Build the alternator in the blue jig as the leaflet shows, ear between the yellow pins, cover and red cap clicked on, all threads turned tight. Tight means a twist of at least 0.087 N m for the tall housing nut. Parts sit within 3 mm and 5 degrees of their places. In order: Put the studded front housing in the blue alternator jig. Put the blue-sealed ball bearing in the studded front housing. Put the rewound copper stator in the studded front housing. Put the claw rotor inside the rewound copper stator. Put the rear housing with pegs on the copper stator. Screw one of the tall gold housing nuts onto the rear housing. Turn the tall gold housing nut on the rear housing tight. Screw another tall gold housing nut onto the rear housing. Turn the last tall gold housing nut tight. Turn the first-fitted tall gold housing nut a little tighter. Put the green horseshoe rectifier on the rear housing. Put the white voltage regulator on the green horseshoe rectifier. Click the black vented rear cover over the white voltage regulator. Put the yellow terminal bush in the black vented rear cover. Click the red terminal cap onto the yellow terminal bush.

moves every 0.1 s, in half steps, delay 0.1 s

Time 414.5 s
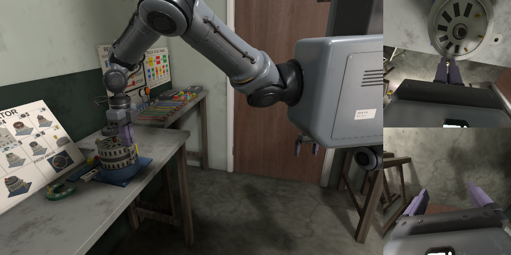C522 R652663516500600500400500495094e666614426 L439578413500600500545500589009e489481363

L499498497500602500500e499502497
L499498497500602500500e498504496
L500498500500596500500
L500498500500560500500
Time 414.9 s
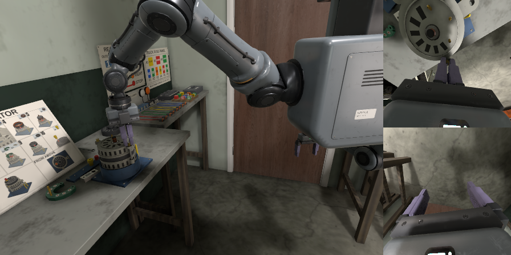C522 R653663516500600500400500495094e666614426 L439578413500600500594500533009e488482362

L500498500500522500500
hold
hold
hold
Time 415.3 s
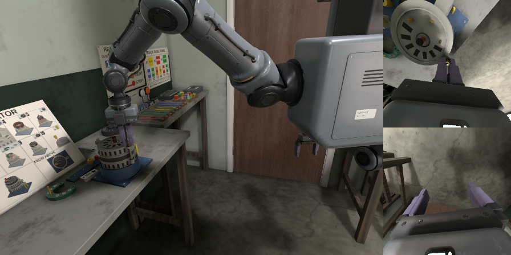C522 R653663516500600500400500495094e666614426 L439578413500600500600500507009e489481363

hold
hold
L500496500
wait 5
L500496500500500500510
L500496500500500500507
hold
hold
hold
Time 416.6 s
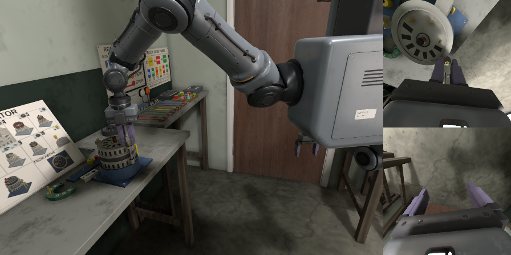C522 R652663516500600500400500495094e666614426 L439577413500600500600500507016e489480363

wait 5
L500502500
hold
L500502500
hold
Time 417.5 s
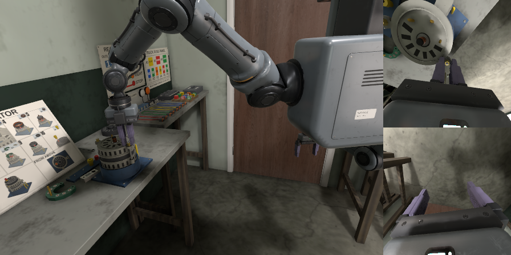C522 R652663516500600500400500495094e666614426 L438578413500600500600500507016e489480363

hold
L498486499e498508492
L495472501e496512491
L478464510500494500500e490506508
L456464518500486500500
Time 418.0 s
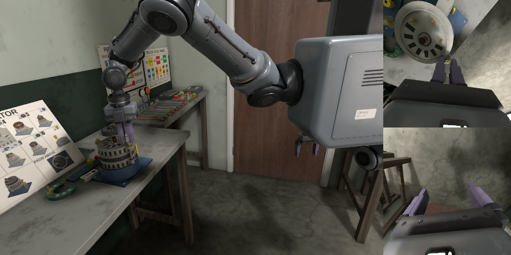C522 R653663516500600500400500495094e666614426 L438575413500600500600500507016e489482362

L433476525500478500500
L417492532500474500500
L411500535499474502500
L413502536499474502500e458518587
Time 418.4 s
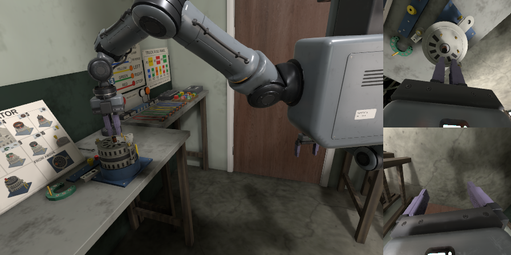C522 R652663516500600500400500495094e666614426 L424569418500600501598500522016e482483372

L423506530500476500500e468514583
L442512523499482502500
L464518513499490502500
L485520505
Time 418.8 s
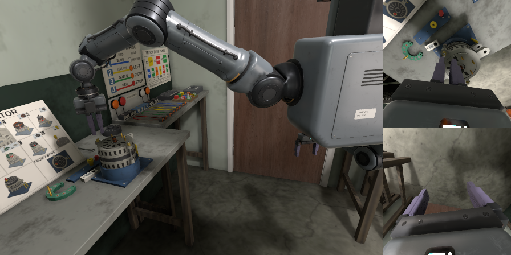C522 R652663516500600500400500495094e667614426 L408571425500600500592500538016e475487390

L496512502502498501500
hold
hold
hold
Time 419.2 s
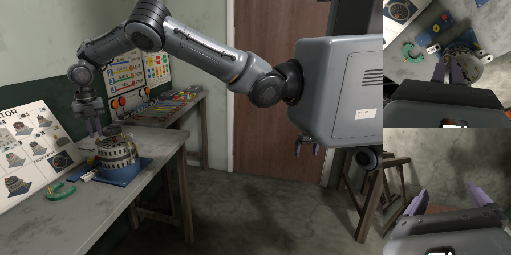C522 R653663515500600500400500495094e666614426 L406574425500600500591500541016e473489391

hold
L500508500
L500516500
L500518500
L500516500
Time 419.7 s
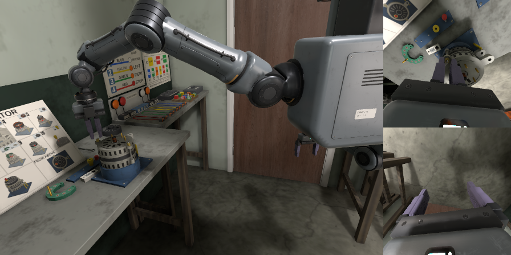C522 R652663516500600500400500495094e666614426 L406575426500600500591500541016e473490391

L500510500
L500504500497500501500
hold
L500500500500500500500
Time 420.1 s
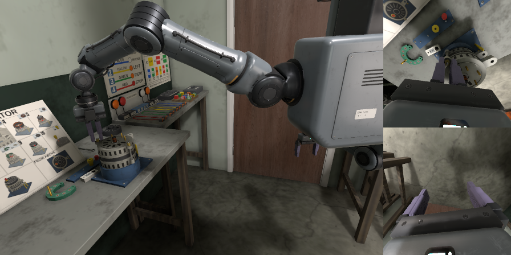C522 R652663515500600500400500495094e666614426 L406578426500600500591501540016e472491391

hold
L500500500500500500484
L500500500
hold
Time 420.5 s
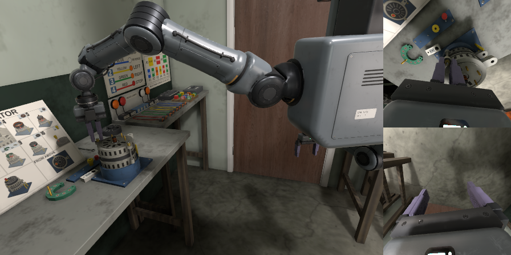C522 R652663515500600500400500495094e666614426 L406578426500600500591501540016e472491391

hold
L500500500500506500500
L500500500500532500500
L500500500500560500500
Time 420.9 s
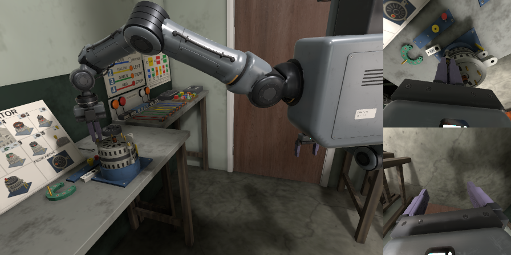C522 R652663516500600500400500495094e666614426 L406578426500600500592501539009e472491391

L500500500500574500500
L500500500500576500500
L500500500500576500500
L500500500500572500500
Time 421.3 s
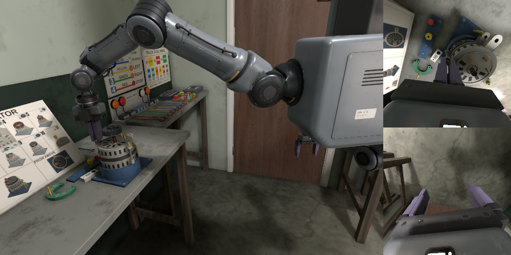C522 R652663516500600500400500495094e666614426 L406578426500600500599500489009e474487393

L500500500500544500500
L500500500500516500500
hold
hold
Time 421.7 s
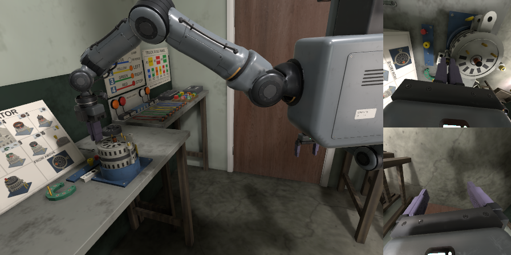C522 R652663516500600500400500495094e666614426 L406578426500600500590500456009e476484395

L500500500500532500500
L500500500500558500500
L501500498500542500500
hold
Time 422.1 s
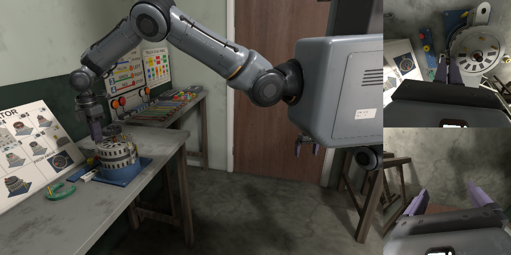C522 R652663516500600500400500495094e666614426 L406578426500600500578500438010e476483396

hold
L500500500500500500510
L500500500500500500506
hold
hold
